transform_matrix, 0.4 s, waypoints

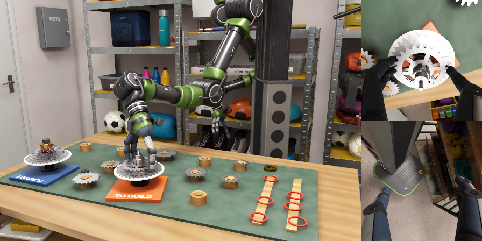R 92 -142 844, -4 56 -82, 63 66 42, 126, tips 0 -75 146, 12 74 147, -12 74 147. L 492 607 991, 4 2 -100, -57 82 -1, 102, tips 0 59 145, 12 -58 147, -12 -60 146. Base. Camera 427 1541 1352, -6 -97 -24, -100 7 -2
right matrix: -0.775 0.631 -0.042 0.092 0.502 0.655 0.565 -0.142 0.383 0.416 -0.824 0.844; gripper: 0.126; thumb: 0.000 -0.075 0.146; index: 0.012 0.074 0.147; middle: -0.012 0.074 0.147
left matrix: -0.824 -0.566 0.041 0.492 -0.565 0.825 0.019 0.607 -0.044 -0.008 -0.999 0.991; gripper: 0.102; thumb: 0.000 0.059 0.145; index: 0.012 -0.058 0.147; middle: -0.012 -0.060 0.146
base: 0.000 0.000 0.000

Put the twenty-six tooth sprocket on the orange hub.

right matrix: -0.775 0.630 -0.041 0.092 0.502 0.655 0.565 -0.142 0.383 0.417 -0.824 0.844
left matrix: -0.824 -0.565 0.041 0.492 -0.565 0.825 0.018 0.607 -0.044 -0.008 -0.999 0.992; gripper: 0.112; thumb: 0.000 0.065 0.145; index: 0.012 -0.063 0.147; middle: -0.012 -0.064 0.146
